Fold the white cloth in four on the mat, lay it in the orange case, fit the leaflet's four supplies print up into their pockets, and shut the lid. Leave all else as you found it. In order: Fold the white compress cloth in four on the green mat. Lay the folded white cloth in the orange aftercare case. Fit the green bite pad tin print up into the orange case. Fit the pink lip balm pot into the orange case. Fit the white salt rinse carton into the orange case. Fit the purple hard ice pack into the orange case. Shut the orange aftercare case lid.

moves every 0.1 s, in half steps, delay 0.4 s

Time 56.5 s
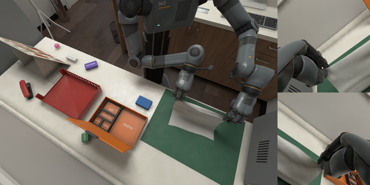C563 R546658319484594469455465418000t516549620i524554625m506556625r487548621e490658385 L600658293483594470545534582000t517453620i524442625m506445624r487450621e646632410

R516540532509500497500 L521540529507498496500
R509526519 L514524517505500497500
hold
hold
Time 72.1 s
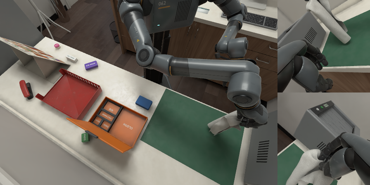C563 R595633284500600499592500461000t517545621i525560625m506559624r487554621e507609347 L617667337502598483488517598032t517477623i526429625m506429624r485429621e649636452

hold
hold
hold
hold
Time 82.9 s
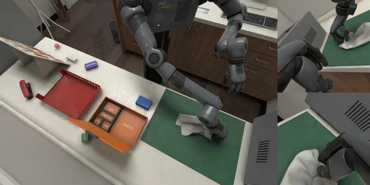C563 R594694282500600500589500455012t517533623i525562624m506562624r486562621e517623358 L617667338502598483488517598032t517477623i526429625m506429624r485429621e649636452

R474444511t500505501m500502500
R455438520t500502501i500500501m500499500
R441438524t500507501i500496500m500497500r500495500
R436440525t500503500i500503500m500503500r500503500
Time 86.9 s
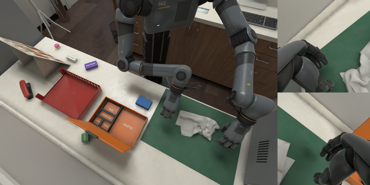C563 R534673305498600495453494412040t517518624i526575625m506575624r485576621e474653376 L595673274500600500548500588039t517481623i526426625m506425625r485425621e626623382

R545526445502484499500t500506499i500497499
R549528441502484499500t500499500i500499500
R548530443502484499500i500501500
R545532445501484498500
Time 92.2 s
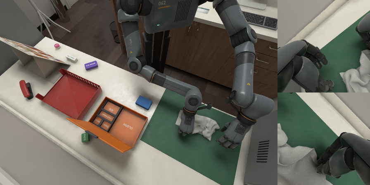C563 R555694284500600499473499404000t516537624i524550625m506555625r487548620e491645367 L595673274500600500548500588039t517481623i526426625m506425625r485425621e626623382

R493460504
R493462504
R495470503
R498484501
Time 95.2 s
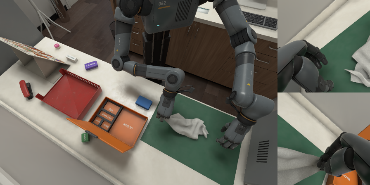C563 R525669297497600492460491409000t513545623i523545623m506555625r487548620e467650375 L595673274500600500548500588039t517481623i526426625m506425625r485425621e626623382

R502506499 L422544502500480500500t500501500i500500501
R502506501 L429546506498484499500i500499500
R502506499 L445544509498490499500
R504508499e497498497 L461540512500494500500
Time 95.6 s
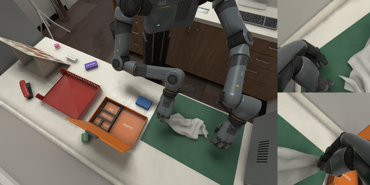C563 R525670297497600492460491409000t513545623i523545623m506555625r487548620e467650376 L587678274500600500541500591035t517478623i526427625m506427625r485427621e622626381

L481524507
hold
hold
L499500502
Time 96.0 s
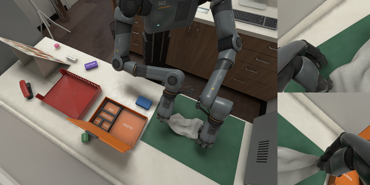C563 R526671296497600492460491409000t513545623i523545623m506555625r487548620e468651376 L572687275500600500530500595035t517479623i526427625m506428625r485427621e612632381

hold
hold
L502508501
L502520501
L502526501
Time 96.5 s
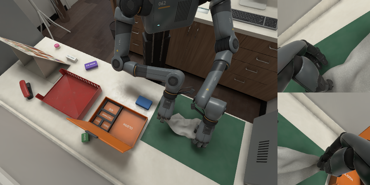C563 R526672296497600492460491409000t513545623i523545623m506555625r487548620e467650375 L569690276500600500529500596035t517479623i526427625m506428625r485427621e611633381

L500522500
L500514500
hold
L502508501
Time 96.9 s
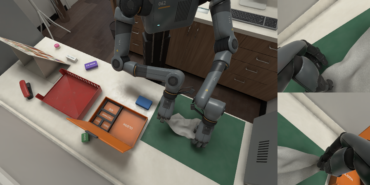C563 R526672296497600492460491409000t513545623i523545623m506555625r487548620e467650375 L570693276500600500529500596035t517479623i526427625m506428625r485427621e610634382

hold
Li500501500m500501500r500501500
L501508502t501499500r500505500
L503508505t501492499i500505499m500502499
L503508505t500498500i500503500m500503500r500503500
L503508505t500497501i500504500m500505500r500502500
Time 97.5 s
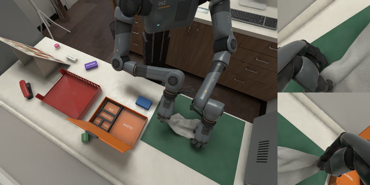C563 R526672296497600492460491409000t513545623i523545623m506555625r487548620e467650375 L569695276500600500529500596036t516479623i526427625m506428625r485427621e609634381

L503508505i500503501r500503500
L505508506t501498501i500504500m500505500r500504500
L504510507t501496500i500505500m500505500r500504500
L504510507t501496500i500505500r500504500
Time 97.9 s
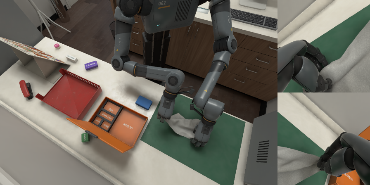C563 R526672297497600492460491409000t513545623i523545623m506555625r487548620e467650375 L570695277500600500529500596029t516476623i526431624m506430624r486432621e610634382

L504510507i500505500m500505500r500504500
L503508505t500498500i500505500m500504500r500504500
L503508505t500498501i500505500m500505500r500504500
L502508507t500498501i500504500m500504500r500504500
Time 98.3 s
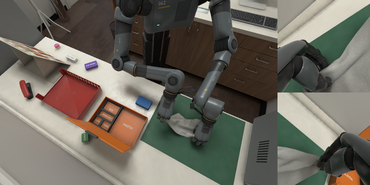C563 R526672296497600492460491409000t513545623i523545623m506555625r487548620e467650375 L570695278500600500529500596020t516472623i525435625m506436624r486436621e611635383

L504508507t500498501i499505500m500505500r500505500
L504510507t501497500i499506500m500505500r500505500
Lt500497500i499506500m500505500r500505500
Lt500497501i499506500m500505500r500505500
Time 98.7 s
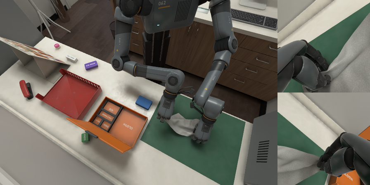C563 R526672296497600492460491409000t513545623i523545623m506555625r487548620e467650375 L570695279500600500529500596009t516467623i525441625m506441624r486441621e612636384

Li499507499m500505500r500505500
Lt500495500m500506499r500505500
Lt502489496i499510496m500505497
Lt504475489i499518492m500510494
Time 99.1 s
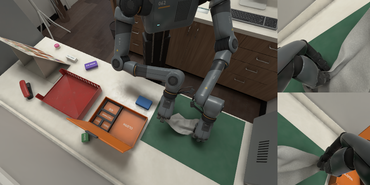C563 R526672297497600492460491409000t513545623i523545623m506555625r487548620e467650375 L571695280500600499529501596000t516463623i524446626m506447625r487446621e613636385

Lt506463481i498525488m500513493
L504508501t506462480i498526487m500513493
L508496500e511494499
L515484498
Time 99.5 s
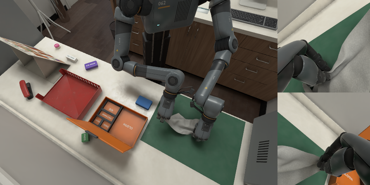C563 R526672296497600492460491409000t513545623i523545623m506555625r487548620e467650375 L570695280500600499529501596000t516463624i524447625m506448626r487452621e613636385

L519470493
L517460491
L515460492
L512464493
L507480496
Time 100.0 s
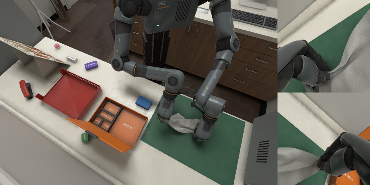C563 R526672296497600492460491409000t513545623i523545623m506555625r487548620e467650375 L572693280500600500529500596000t516462624i524448625m506449625r487452621e615635385

hold
hold
L500498500
hold
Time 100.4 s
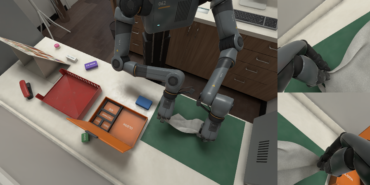C563 R526672296497600492460491409000t513545623i523545623m506555625r487548620e467650375 L575685278500600500529500596000t516462624i524448625m506449625r487452621e617633384

hold
hold
hold
R500498500 L500496500
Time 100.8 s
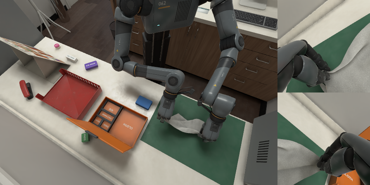C563 R526672296497600492460491409000t513545623i523545623m506555625r487548620e467650375 L576684278500600500529500596000t516462624i524448625m506449625r487452621e618632383

R503486503498502501500 L504476499495504503500
R507472506493502502500 L511452497488508505500
R510460509491502503500 L518434495486510504500
R511454512490502505500 L518424495486510506500
R511452512490502505500 L518420495486512506500
R510452509490504505500 L517422492486512506500
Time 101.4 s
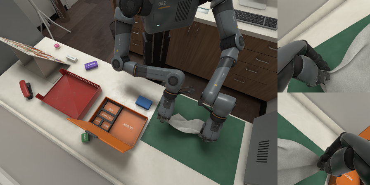C563 R526670296496599490460490409000t513545623i523545623m506555625r487548620e468650375 L576681277499600497531503595000t516461624i524448625m506449625r487452621e620632384

R507450504490504505500 L514422489483510508500e530476503
R506444500490504505500 L511422491485510508500
R501438496490504505500e508480471 L507424490486508506500
R498434493490504505500e507476469 L504426487486506506500
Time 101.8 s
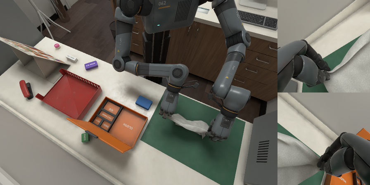C563 R528661298493598484459482410000t513545623i523545623m506555625r487548620e469649373 L580667276495599488537513592000t516461624i524448625m506449625r487452621e626629386

R495432488488504507500e509474469 L503428484488506507500
R496434486488504507500 L501430484488506507500
R495440488490504507500m500485493 L500438485490504505500
R495450490490504505500e524494490 L501450488493502504500
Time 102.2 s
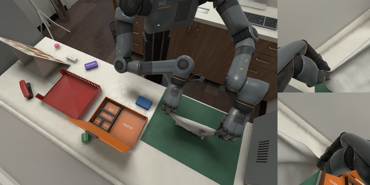C563 R530649298489597477457474413000t513545623i523545623m506555625r487548620e472646368 L582650273489597477542526587000t516461624i524448625m506449625r487452621e631625386

R495470494e520506502 L502470492495502503500
L505490497498500501500
L504500499
hold
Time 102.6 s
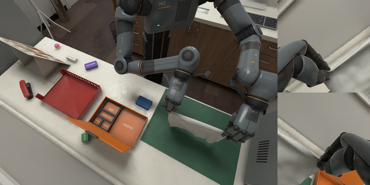C563 R529633295483593468456464418000t513545622i523545623m506555626r487548620e476641362 L581634269483593468545536582000t516461624i524448625m506449625r487452621e632620384

hold
hold
hold
hold
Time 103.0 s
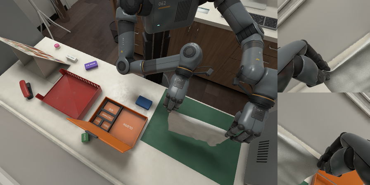C563 R529631294482593467456462419000t513545622i523545623m506555626r487548620e477641362 L581631269481592467544538581000t516461624i524448625m506449625r487452621e632619384

hold
hold
hold
hold
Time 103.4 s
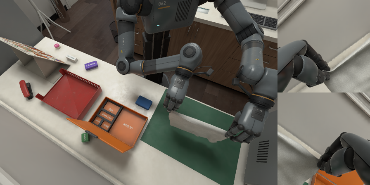C563 R529631294482593467456462419000t513545622i523545623m506555626r487548620e477641362 L581631269481592467544538581000t516461624i524448625m506449625r487452621e632619384

hold
hold
hold
R488504484498502501500 L494504484498500499500
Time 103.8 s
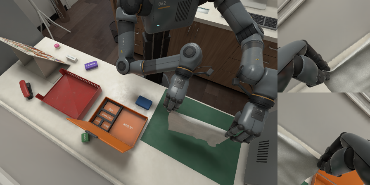C563 R529631294482593467456462419000t513545622i523545623m506555626r487548620e477641362 L581631269481592467544538581000t516461624i524448625m506449625r487452621e632619384

R482508470497502503500 L486508471496500501500
R488520484497500503500 L492522483495500503500
R502532509498500501500 L507534506
R516538536 L523540534
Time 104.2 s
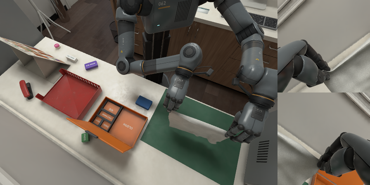C563 R529631294482593467456462419000t513545622i523545623m506555626r487548620e477641362 L581631269481592467544538581000t516461624i524448625m506449625r487452621e632619384

R528540554 L535540552
R531542559e517536541 L537544557
R527544556e528546554 L536548554
R526550553502500499500e535550565 L533552551502498499500
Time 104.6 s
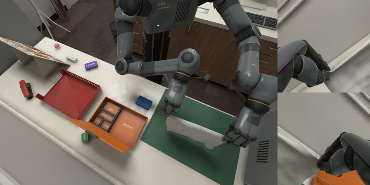C563 R527635291481591465456460420000t513545622i523545623m506555626r487548620e476642363 L579635266480591465544541580000t516461624i524448625m506449625r487452621e630621384

R524550553503502497500e535546566 L533554551
R526550553e523534557 L532554553505500497500
R527552556502500499500 L534552554
R526552553504500499500 L533552549505500497500
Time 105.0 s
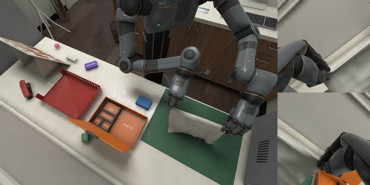C563 R533643303480591464457459420000t513545622i523545623m506555626r487548620e479650371 L586643277480591464544541580000t516461624i524448625m506449625r487452621e638628395

R525550549507502498500 L532552547505500497500
R522548546507502498500 L529550544505500497500
R522548546507500498500 L529550544507500496500
R522546546507500496500 L529548542507500496500
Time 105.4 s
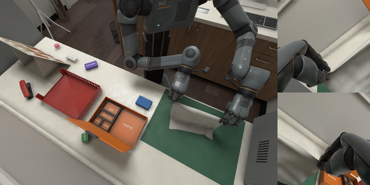C563 R540654314482592465456461419000t513545622i523545623m506555626r487548620e484657383 L592654289481592466544539581000t516461624i524448625m506449625r487452621e643632407

R521544544507500496500 L527546541507500496500
R518542539507500496500 L525544536507498496500
R515538534 L522538531506498495500
R508522521504502499500 L515522519503500497500
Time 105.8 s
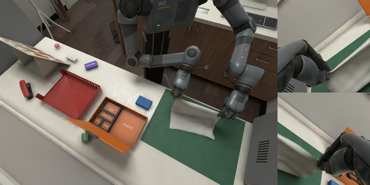C563 R545664324483594469456465418000t513546622i523545623m506556626r487548620e486660390 L597664299483594469545535582000t516461624i524448625m506449625r487452621e647634417

hold
L504504499
hold
hold
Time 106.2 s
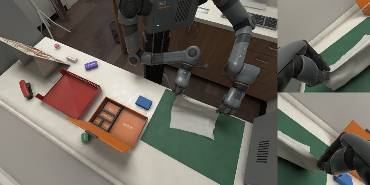C563 R550673333486595473455469416000t513546622i523545623m506556626r487548620e488662396 L602673307485595473545531584000t516461624i524448625m506449625r487452621e649634424

R498502501500500500500
hold
hold
hold
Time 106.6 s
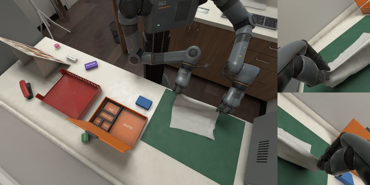C563 R550674334486595474454470416000t513546622i523545623m506556626r487548620e488662397 L602674308485595474546530584000t516461624i524448625m506449625r487452621e650634425

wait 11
R491506481505496497500e488498490 L500506485505496497500
R485510458510492495500e482496484 L498510470510492495500
R480514440514490494500e480494482 L494514457513488491500
R478518433514488494500e481494480 L491518452515488492500
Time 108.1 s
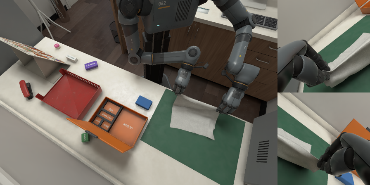C563 R550674334486595474455470416000t513546622i523545623m506556626r487548620e488662397 L602674308485595474546530584000t516461624i524448625m506449625r487452621e650634425

R479522431514490494500e483494478 L492520448515488492500
R480524432514490494500 L492522448515490492500
R482524432512490495500e484488470 L492524448512490493500
R482526434510492495500e481484465 L492526448512492495500
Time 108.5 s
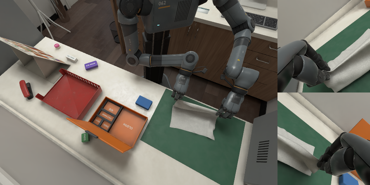C563 R548676324491598481459479412000t513546622i523545623m506556626r487548620e486661394 L601676302490598480542522588000t516461624i524448625m506449625r487452621e647635418

R482530441509494497500e486486471 L489530451510492495500
R484530447509494497500 L491528453508494494500
R486530456507496496500 L492530462507496496500
R488530463505498497500 L493528467505498497500
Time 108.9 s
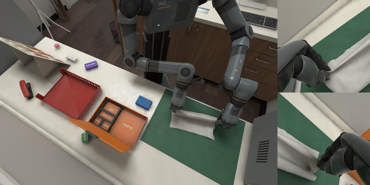C563 R544681310496599490465489407000t513546622i523545623m506556626r487548620e483659388 L600681291495599490536511593000t516461624i524448625m506449625r487452621e639636404

R489532467504500499500 L492530471503500497500
R488532469504500499500 L492528471503500497500
R490530472 L493528473
R489526474502500499500t509532482i499485492 L493524475502500499500t506464481i498525488
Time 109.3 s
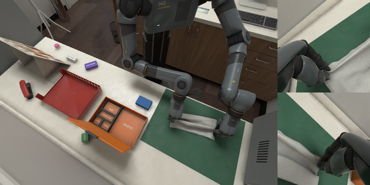C563 R541687299499600496467496406000t513546622i523545623m506556626r487548620e482657382 L597687282498600497533504594000t516461624i524448625m506449625r487452621e630634393

R491518481t507523488i499492495m500489494r500503501 L495514480t504472487i499518492m500507495r500497500
R493508488501500498500t505507497i500501500m500494497r500504501 L498504487t502487496i499507497m500502498r500496500
R495502490t504490501i501513502m500503498r499508500 L498502491t501503499i501493499m500492499r499492500
R495502490t504493502i501508502m500498499r500505500 L499502489t501500500i500498499m500497500r500495500
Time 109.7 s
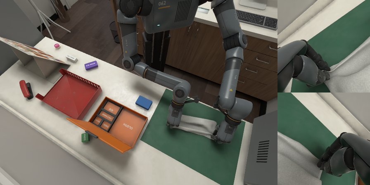C563 R539693293499600499467499405000t513546622i523545623m506556626r487548620e483655380 L596693276499600499533501594000t516461624i524448625m506449625r487452621e623632386

R493504488t505487502i501515502m500502498r499508500 L497502489t500506500i501493498m500492500r499492500
R495502488t504483501i502518501m500508499r499512500 L495500490t500513500i501488498m500489500r499492499
Rt501484499i502519499m500513499r499509499 L495500494t500518500i501485499m500487500r499486500
R500498500t500485499i502517499r499509500 L499498498t500517499i501490501r499490500
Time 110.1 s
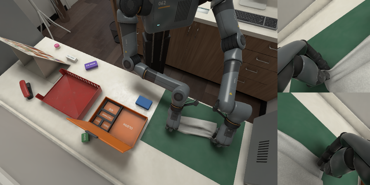C563 R538694290500600499468499405000t513543622i524549623m506559626r487553621e483654378 L595694273499600500533501594000t517461623i524444625m506445624r487447621e618630382

R501484502t499494500i500504500r499507500 L500484500t500507500r499492501
R501468504t499501501i500496501m500500501r500503501 L501468504t500499500i500502501m500501500r500499500
R506458516498500501500r500501500 L505458518498500499500t500495501m500501500
R513458533495500503500t499504500i500500501r500497500 L508458536496500501500i500502500m500503500r500503500
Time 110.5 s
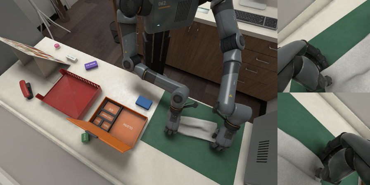C563 R537694288500600500467500405026t518526623i526570624m506567624r486564620e483654377 L594694271499600499533501594026t517475623i525432623m506433624r486435621e616629381

R521468550493500502500t500505500i500497500m500496500r500497500e495510515 L514468552495500503500t500495500i500504500m500503500r500503500
R526478562493500502500t500505499i500497499m500498499r501494500e496512522 L518478566493500504500i500502500m500501500r500505500
R527482564493500502500t501516496i499489497m500495498 L519484570493500504500t501485496i499509498m500504498r500504500
R528484562493500502500t500503500i500495500m500495500 L518486568493500504500t500496500i500504500m500505500r500504500
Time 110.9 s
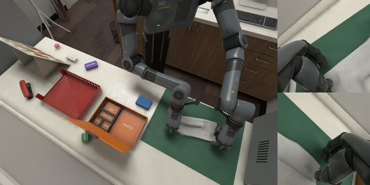C563 R538687291500600498467498405028t517524624i526569625m506568625r486568621e483654378 L595688273500600498533502594029t517477624i525432625m506432625r486432621e620629383

R524486553495502503500t500501501r500497500 L515488556495500503500i500504500r500503500
R519490543495502503500t499498502i500499501m500497501 L510492545497500503500t499502502i500501501m500503501
R510496524498500501500t500502499 L506496523498500501500t500501500i500501500m500501500
Rt501512496i499493498m500496498 L502500507t501491498i500505499m500503499r500501500
